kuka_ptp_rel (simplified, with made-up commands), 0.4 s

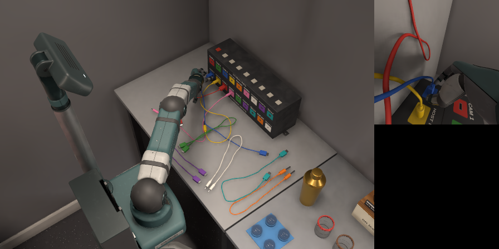R joints -45 76 53 -15 -71, 676 571 59, 86 5 -51, -7 100 -2, 18, tips 15 24 125, 15 70 125, 6 43 71. Torso joints 697. Base. Camera -115 -640 1497, 29 55 -78, 84 -53 -6

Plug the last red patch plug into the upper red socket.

PTP_REL {A1 -2.83, A2 -12.92, A3 22.28, A4 -9.34, A5 9.20}
GRIP(17.0)
SET_index({index_x 0.0, index_y -1.2, index_z 0.0})
SET_middle({middle_x 0.0, middle_y -0.4, middle_z 1.5})
SET_base({forward -0.1, left 0.0, turn_left 0.05})
